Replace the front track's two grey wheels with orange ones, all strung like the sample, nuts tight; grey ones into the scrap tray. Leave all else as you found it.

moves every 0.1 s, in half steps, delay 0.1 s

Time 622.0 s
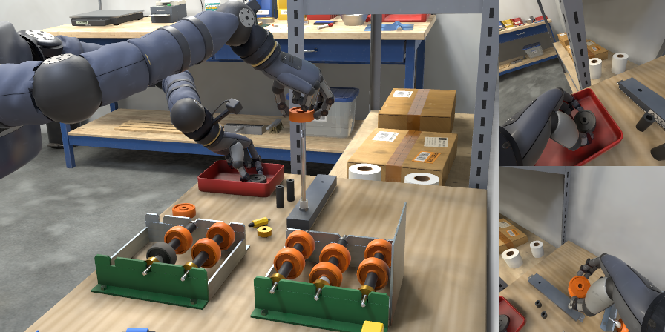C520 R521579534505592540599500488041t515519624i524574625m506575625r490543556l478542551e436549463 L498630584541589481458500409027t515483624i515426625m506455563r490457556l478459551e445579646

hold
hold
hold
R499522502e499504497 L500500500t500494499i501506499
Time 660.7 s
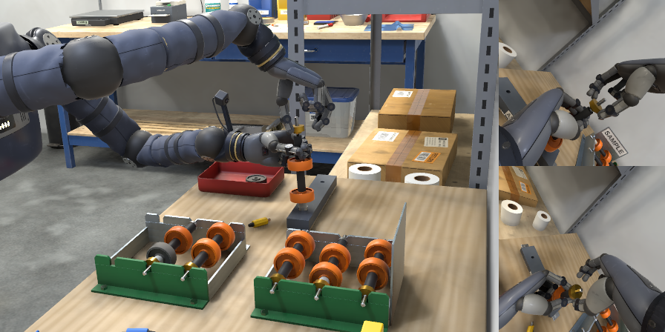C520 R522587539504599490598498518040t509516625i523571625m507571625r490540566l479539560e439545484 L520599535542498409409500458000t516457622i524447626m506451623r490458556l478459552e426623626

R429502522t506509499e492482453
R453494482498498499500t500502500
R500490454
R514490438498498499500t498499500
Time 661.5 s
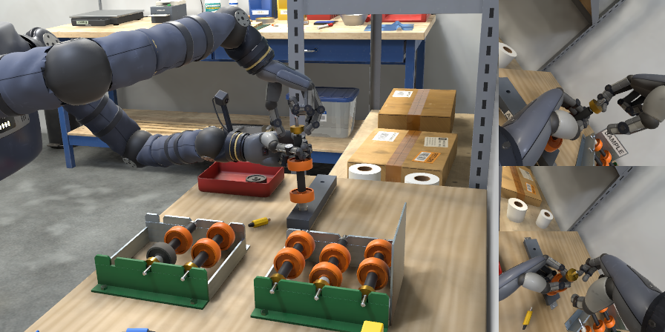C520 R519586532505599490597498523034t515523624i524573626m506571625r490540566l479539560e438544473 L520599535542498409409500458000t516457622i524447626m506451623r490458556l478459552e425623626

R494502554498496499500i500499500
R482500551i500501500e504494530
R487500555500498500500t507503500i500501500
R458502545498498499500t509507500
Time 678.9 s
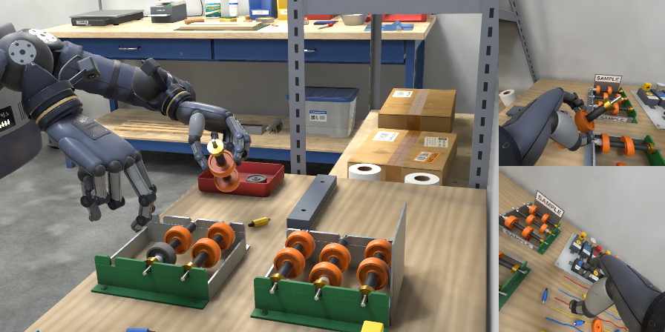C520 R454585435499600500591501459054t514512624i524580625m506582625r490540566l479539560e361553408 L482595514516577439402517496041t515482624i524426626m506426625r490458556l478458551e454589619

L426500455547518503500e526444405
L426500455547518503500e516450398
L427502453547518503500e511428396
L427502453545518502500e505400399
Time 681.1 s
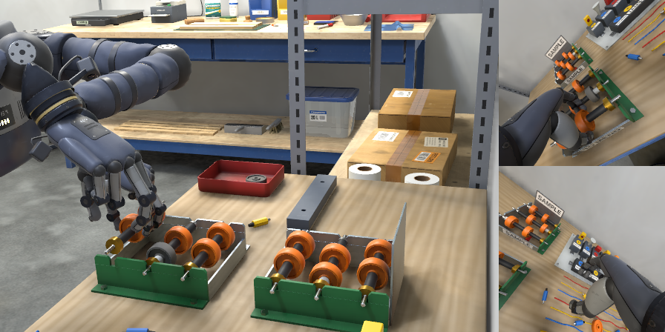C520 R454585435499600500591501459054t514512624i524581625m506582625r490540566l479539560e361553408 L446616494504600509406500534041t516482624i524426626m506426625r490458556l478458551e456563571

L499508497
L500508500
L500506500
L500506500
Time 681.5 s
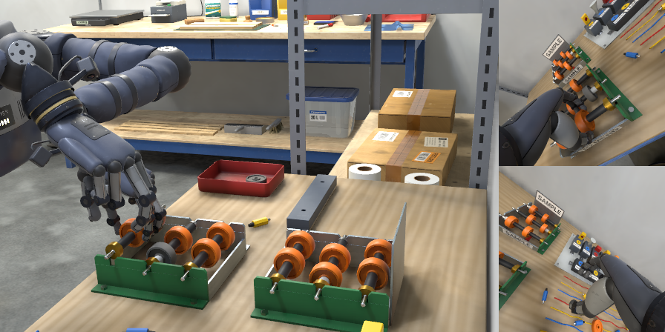C520 R454585435499600500591501459054t514512624i524580625m506582625r490540566l479539560e361553408 L446618494503599510406500534041t516482624i524426626m506426625r490458556l478458551e456564571

L498508499
L500510500t500478496r499499499
L500510500
L500508500497500501500e500522504
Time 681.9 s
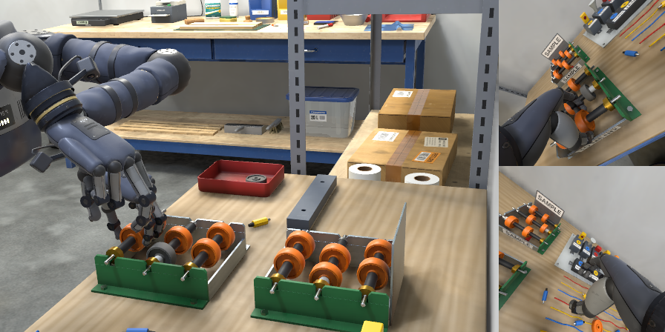C520 R454585435499600500591501459054t514512624i524580625m506582625r490540566l479539560e361553408 L446620494503599510406500534041t515482624i524426626m506426625r490457556l478458551e456565571

L499506502e500532509
L501506503497500501500e499524506
L499504502
hold
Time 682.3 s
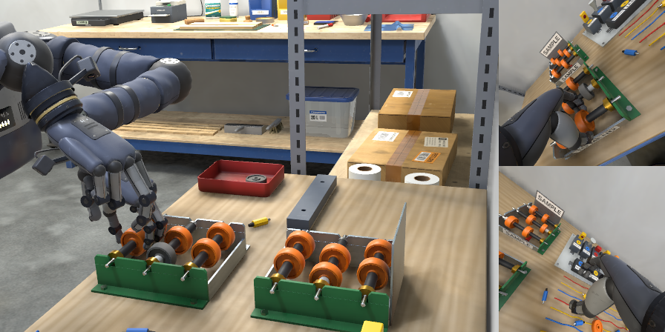C520 R454585435499600500591501459054t514512624i524580625m506582625r490540566l479539560e361553408 L446622494502600508406500534041t515482624i524426626m506426625r489457556l478458551e456570572

L500502500
hold
hold
hold
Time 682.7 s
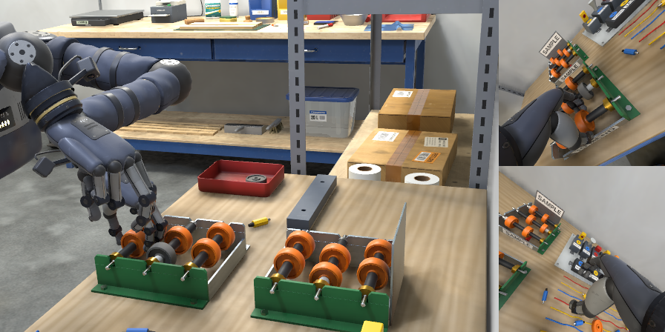C520 R454585435499600500591501459054t514512624i524580625m506582625r490540566l479539560e361553408 L446623494503600508406500534041t515482624i524426626m506426625r489457556l478458551e456571572

L500500500t501485497i499507498m500507498
L500502500t500497500i500502500m500502500
Lt500501500i500499500m500499500
Lt500502500i500498500m500498500
Lt500503500i500496500m500496500
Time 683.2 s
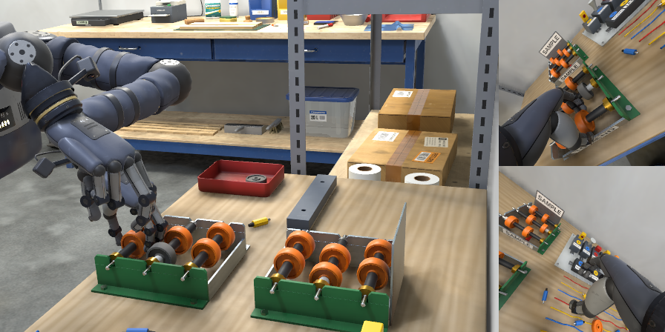C520 R454585435499600500591501459054t514512624i524580625m506582625r490540566l479539560e361553408 L446623494503600508406500534044t515484625i524425626m506425626r489457556l478458551e456571572

L499496502t500504500i500494500m500495500r500501501l500500501
L499478502t500506500i500493500m500493500r500502504l501502504
L500456500t500504500l501502505
L500444500t500501500r500501506
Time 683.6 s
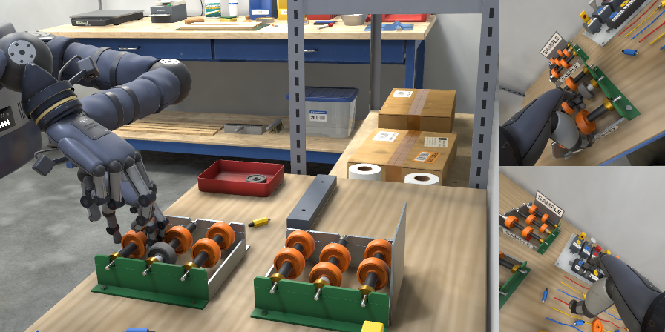C520 R454585435499600500591501459054t514512624i524580625m506582625r490540566l479539560e361553408 L446621494503600508406500534055t515489625i524419626m506419626r490458557l478459553e456570572

L507444499503500499500l500500503e503450497
L537460486505500498500r500500504e501438492
L565478476511498496500l500500502e496458485
L567494477511498496500r500500502e494484484
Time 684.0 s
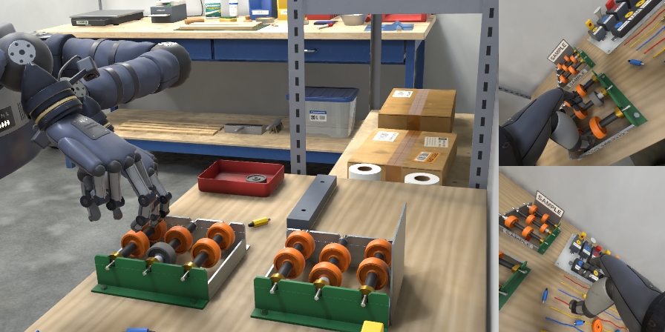C520 R454585435500600500591500459054t514512624i524580625m506582625r490540566l479539560e361553408 L449610493504599510406500534058t514490625i524417625m506417626r490459564l478460558e456560571

L552504481508500497500l501500501e494496484
L528504490e497500492
L509500500501500498500r500500501l501501501e498498495
hold
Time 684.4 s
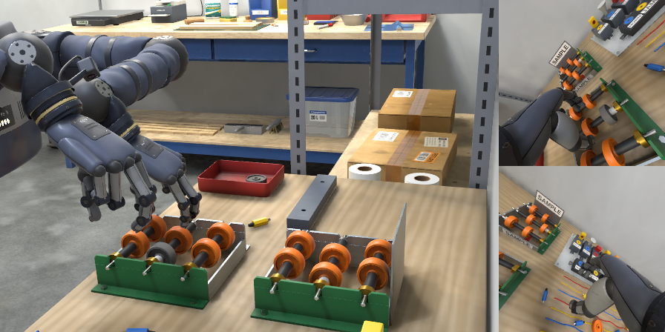C520 R454585435499600500591501459054t514512624i524580625m506582625r490540566l479539560e361553408 L461609489505598517406499534058t514490625i524417625m506416626r490459565l478460559e455558568

hold
L498504499t501496500i500504500m500504500
L500510500t501488500i500512500m500512500
L500520500i500512500m500512500
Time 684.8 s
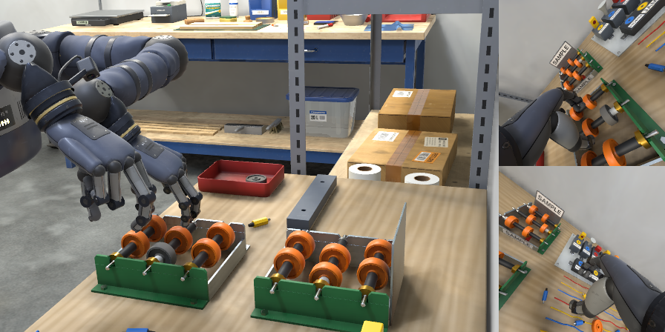C520 R454585435499600500591501459054t514512624i524580625m506582625r490540566l479539560e361553408 L461610489506598517406500533057t515489625i524418626m506417626r490460566l479461560e455558568

L500526500t500489500i500511500m500512500
L498528499t500497500m500506500
L500528500t500497500e499528502
L499526502t500497499i500503499m500502499e499532502
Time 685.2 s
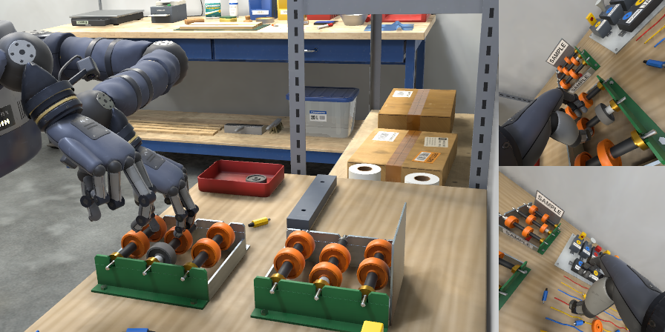C520 R454585435499600500591501459054t514512624i524581625m506582625r490540566l479539560e361553408 L461615489506598516406500534030t515476625i524432626m506432626r490460566l479461560e455561568

L499520502t500490498i500505499m500505498r500500498l500500498e499526502
L500516500t500498500i501500500m500501500r501500500l500500499e499518502
L500512500i500498501m500498501l500500501
L500512500r500500501l500500501
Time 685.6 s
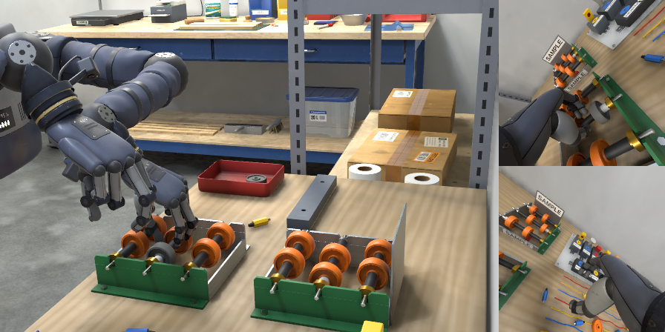C520 R454585435499600500591501459054t514512624i524580625m506582625r490540566l479539560e361553408 L461620489506598516406500533020t515470624i524436625m506436624r490460565l479461559e455567568

L500514500m500499500
L499514502
L499512502
L500512500
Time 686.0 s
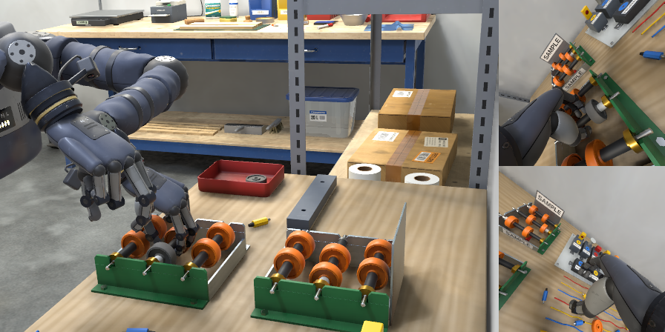C520 R454585435500600500591501459054t514512624i524580625m506582625r490540566l479539560e361553408 L461623489506598517406500534025t515473624i524433626m506433625r490460566l478461560e454568568

L500510500e497518501
L500506500
hold
hold
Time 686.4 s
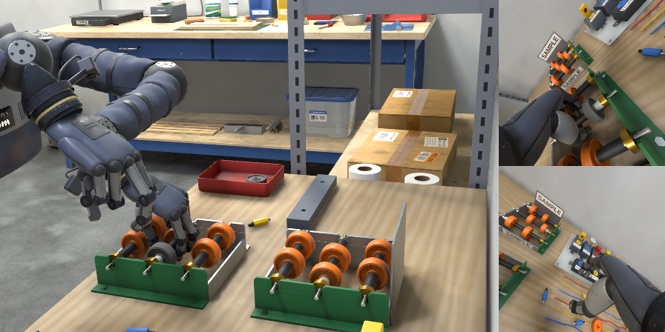C520 R454585435499600500591501459054t514512624i524580625m506582625r490540566l479539560e361553408 L461625489506598516406500534025t515473624i524433626m506433625r490460566l478461560e454571568

hold
L500500500t500494500i500507500m500505500
hold
L502502501t500495500i500507499m500505500
Lt500495500i500507499m500505500
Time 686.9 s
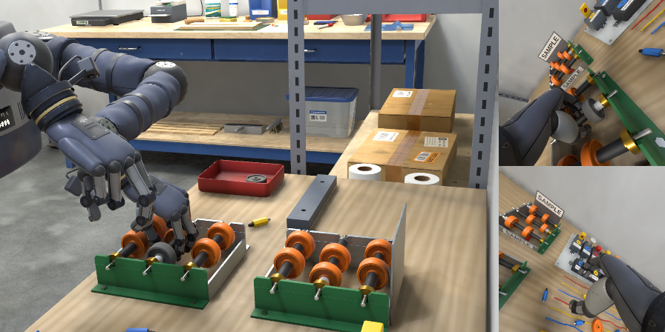C520 R454585435499600500591501459054t514512624i524581625m506582625r490540566l479539560e361553408 L461625489506598516406500533016t515469625i524438626m506437625r490460566l478461560e454571568

L500500500t500496500i500506500m500505500
Lt500495500i500505500m500505500
Lt500495500i500500499m500505500
Lt500496499i499503499m500502499
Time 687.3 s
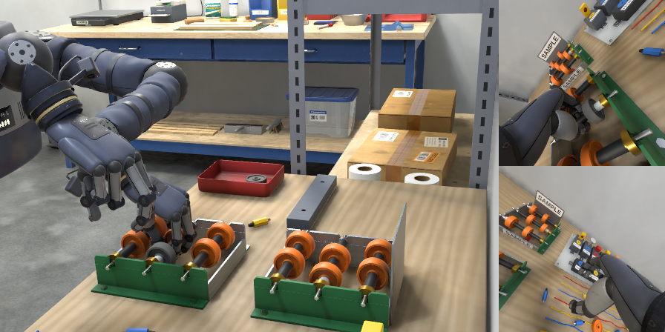C520 R454585435499600500591501459054t514512624i524580625m506582625r490540566l479539560e361553408 L461625489506598516406500533006t515465625i524444626m506442626r490460566l478461560e454571568

Lt501488495i498507498m500505497r500500498l501500498
L500496500t502481492i498511497m499508495r500500497
L500484500t502479491i498512495m499510494r500500497l501499497
L500468500m499510495r500500497
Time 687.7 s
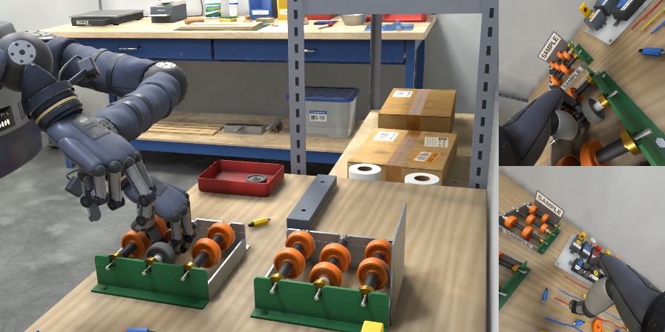C520 R454585435499600500591501459054t514512624i524580625m506582625r490540566l479539560e361553408 L461625489506598517406500534002t516462624i524446626m506444625r490460564l479461558e454571568

L499450502t502482493m500507497r500500497l501500497
L501434503t502483493r500500497l500500498
L511430509491496500500r500500497l500500498
R503500503 L524434519482490501500e518464538
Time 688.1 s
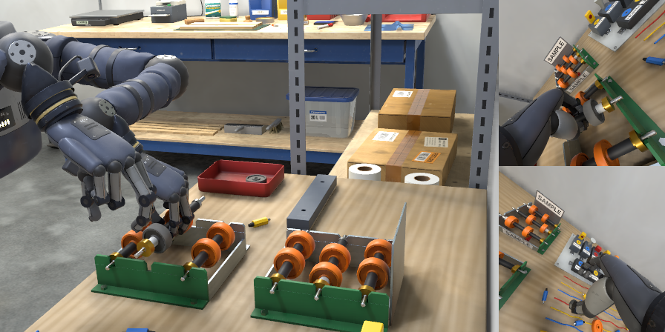C520 R454585435499600500591501459054t514512624i524580625m506582625r490540566l479539560e361553408 L462613489506599515406500533000t515459623i524448624m506447624r490460560l479460555e455565570

R520506524498492499500 L544450534471484502500r500499497l500499498e525480568
R538512547498482499500 L557468545460480502500e526506590
R558520567500472500500 L563480551455478502500e521526601
R570524581500466500500 L561482551455478502500t503484494r499499499l500499499e513530595
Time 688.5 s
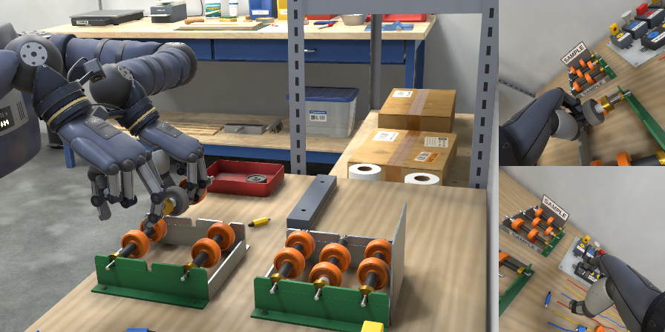C520 R458586439500600500594500465054t514512624i524581625m506582625r490540566l479539560e366552408 L470604495504600495403505522000t515459623i524448624m506447624r490459558l479459553e460563583

R574526585500466500500 L560482548456480500500e506530596
R574526585500466500500 L559482545456480500500e498534589
R572526586501466498500 L558482547455478502500r500499499l500500499e492538584
R572526586501466498500 L560484548455478502500e486540581
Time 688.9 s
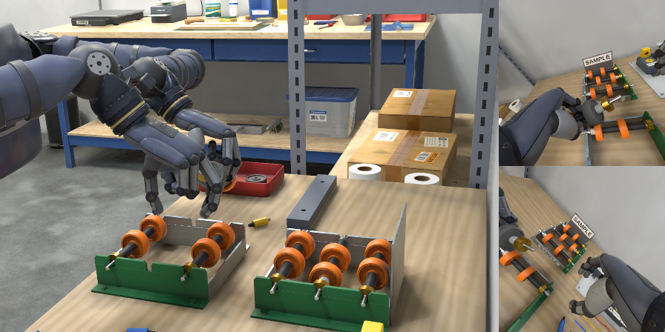C520 R474592458499600499600501491054t514512624i524581625m506582625r490540566l479539560e385550413 L483600504507592463400509503000t515459623i524448624m506447624r490458557l478458552e461571604

R574526585501466498500 L560484548456478500500e482538571
R574526585501464498500 L559484545456478500500e479536567
R572526584501464498500 L557486545456478500500
R570524581500468500500 L557486545456478500500t504484494
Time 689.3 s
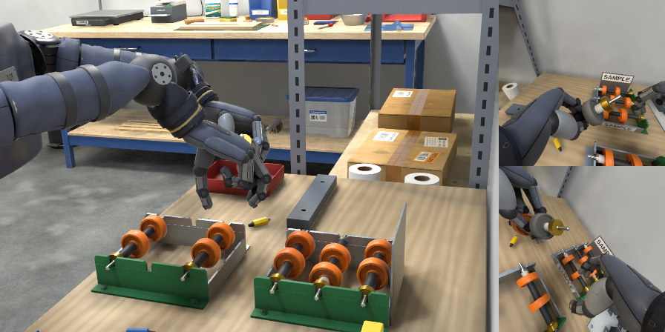C520 R491598477499600499598501518054t514512624i524581625m506582625r490540566l479539560e404551422 L497596514515575435401506484000t514459623i524448624m506447624r490457556l478459551e457579620

R556520566500474500500 L557484545455478502500
R540514548501480498500 L557486545455478502500
R520506524e520502520 L557486545456478500500e475536528
R505500504501498498500e505496504 L555488539456480500500t504484493i497510496m499507496e476534520
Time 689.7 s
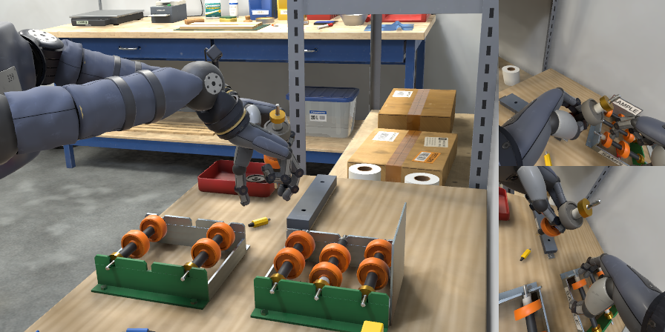C520 R503603492499600499593501538054t514512624i524581625m506582625r490540566l479539560e418554433 L511592523527549417406496467000t515458623i524448624m506447624r490457556l478459551e451588629

Re498498499 L545506533463482499500e476540509
L533528525474486500500
L519534512487492501500
L505528502
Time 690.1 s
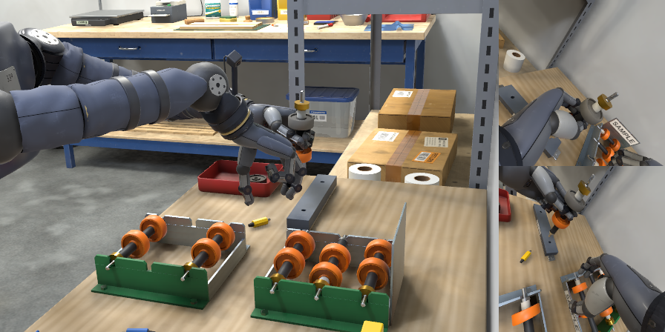C520 R504603493500600499592500538054t514512624i524581625m506582625r490540566l479539560e418554434 L521593531538526411411485457000t515457622i524448624m506447623r490457556l478459551e446597632

L498516499
L496504500500500500500
hold
L500498500
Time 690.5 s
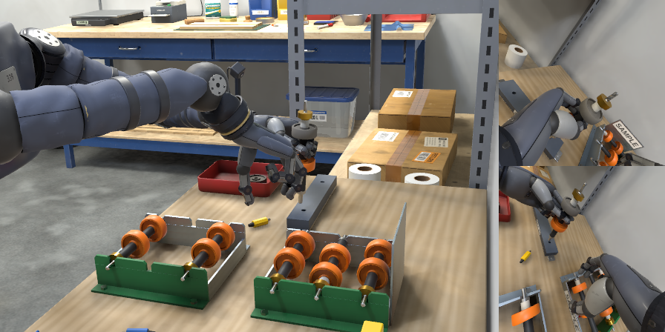C520 R504603493500600499592500538054t514512624i524581625m506582625r490540566l479539560e418554434 L522597531539524411411484457000t515457622i524449624m506447623r490457556l478459551e444600632

hold
Lt504486494i497510496m500506497
hold
hold
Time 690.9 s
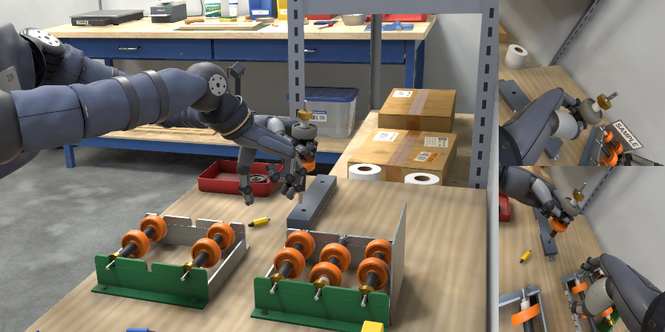C520 R504603493500600499592500538054t514512624i524581625m506582625r490540566l479539560e418554434 L522597531539524411411484457000t515457622i524449624m506447623r490457556l478459551e444600631

hold
L504504500
L509508500
L507510499
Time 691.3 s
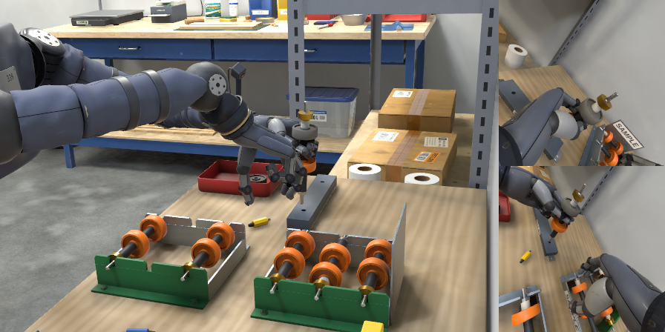C520 R504603493500600499592500538054t514512624i524581625m506582625r490540566l479539560e418554434 L523598531539524411411484457000t515457622i523449624m507447623r490457556l478459551e444600631

L503508499
L500506500
L497504501
L497502501
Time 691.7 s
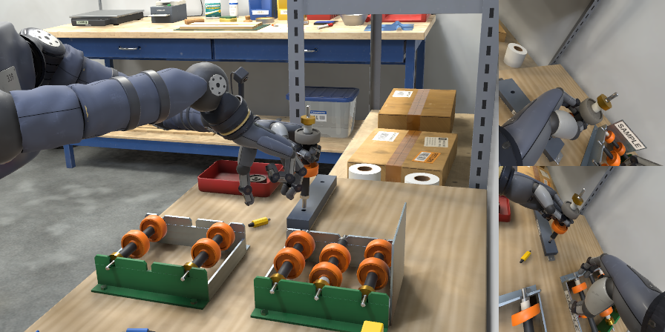C520 R504603493500600499592500538054t514512624i524581625m506582625r490540566l479539560e418554434 L524600531539524411411484457000t515457622i523449624m507447623r490457556l478459551e444601631

L500502500
L500502500
L500504500
L500504500
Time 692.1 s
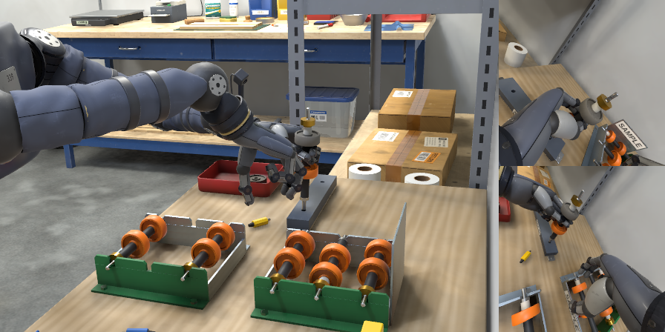C520 R504603493500600499592500538054t514512624i524581625m506582625r490540566l479539560e418554434 L524600531539524411411484457000t515457622i523449624m507447623r490457556l478459551e444601631

L499504502
L497504501
Lt504486495
L500500500
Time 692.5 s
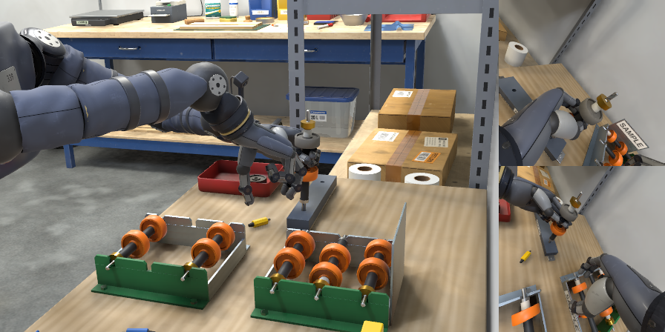C520 R504603493500600499592500538054t514512624i524581625m506582625r490540566l479539560e418554434 L523602531539524411411484457000t515457622i523449624m507448623r490457556l478459551e443602631

hold
hold
hold
L495500502499500497500
L490504502497500492500
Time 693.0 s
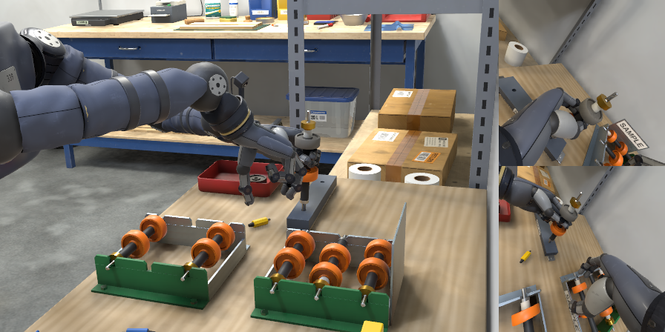C520 R504603493500600499592500538054t514512624i524581625m506582625r490540566l479539560e418554434 L524602531539524411411485457000t515457623i523449624m507448623r490457556l478459551e443602630

L490508502497500492500e489514506
L492508503497500492500e489512504
L495510502
L497510501
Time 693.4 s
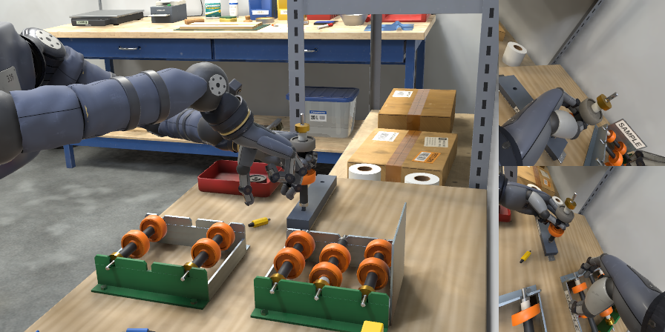C520 R504603493500600499592500538054t514512624i524581625m506582625r490540566l479539560e418554434 L522604532541520411411489457000t515457623i523449624m507448623r490457556l478459551e441605631

L500508500
L500506500
hold
hold
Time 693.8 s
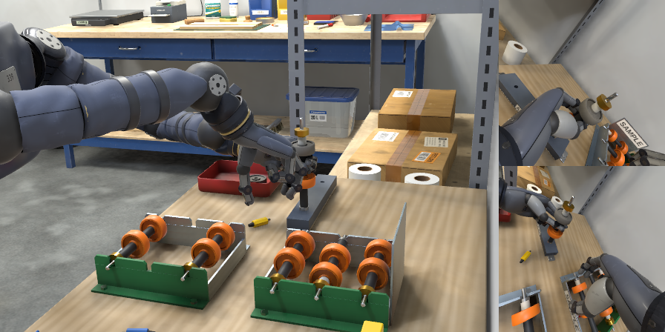C520 R504603493500600499592500538054t514512624i524581625m506582625r490540566l479539560e418554434 L522606532541519411411489457000t515457623i523449624m507448623r490457556l478459551e440606631

hold
R508476526499510497500t501501500m500499500 L495502507493500497500t506475487i496515493m499511494e483522499
R516450553497520497500 L493508512485500494500t507465479i495521489m498516491e462544497
R520432570495526498500m500499500 L492510518487500494500t507465478e460544496
R523426578495532496500 L492508518491500496500t506465478m497515491e468534499
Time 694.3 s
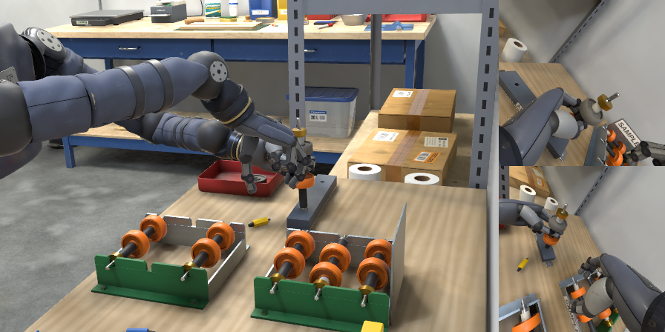C520 R506598498501600499595499531053t515513624i524581625m506581625r490540566l479539560e422550438 L521606533541514410410489458000t516457623i525451624m508449623r490457556l478459551e436611631

R526432579495534496500 L494508515495500498500i494521489e475524502
R526440581495532496500 L492508518t507466479
R524454585495528496500 L490508524i494522488m499516490
R524470585495526496500 L488508527t506464477i494521489
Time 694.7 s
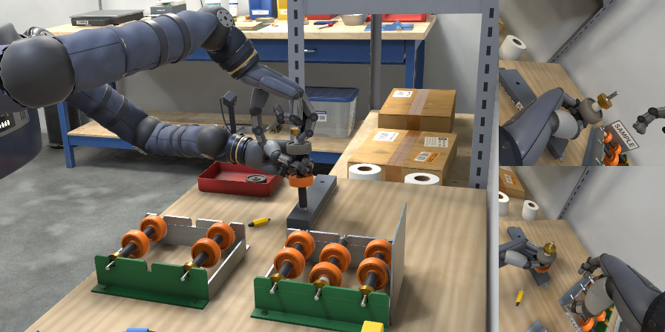C520 R511583515503600495600498507053t515513624i524581625m506581625r490540566l479539560e431540456 L520606534540508409409489459000t515456622i524449625m506449623r490457556l478459551e431616630

R522486584495526496500e524482600 L488506527
R518494580495522496500e520490598 L488506527
R514496572495518496500e518510589 L490506528
R511500559497516497500e514520574
